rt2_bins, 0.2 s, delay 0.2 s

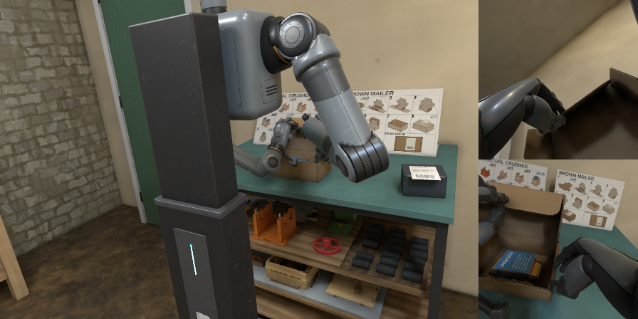R 446 -125 94, 8 44 -89, 97 -26 -4, 26, tips 17 25 124, 25 67 124, 6 68 124, -14 63 121. L 533 14 189, 100 -5 0, 0 0 -100, 0, tips 17 -36 124, 24 -52 125, 6 -53 124, -13 -51 121. Base. Camera -665 -506 482, 79 53 -30, 53 -84 -10

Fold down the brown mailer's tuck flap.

0 128 128 128 128 128 128 185 128 128 128 128 128 128 128 128 128 128 128 128 122 129 148 130 175 131 248 128 131 129 128 125 129 128 125 128 128 126 128 128 128 128
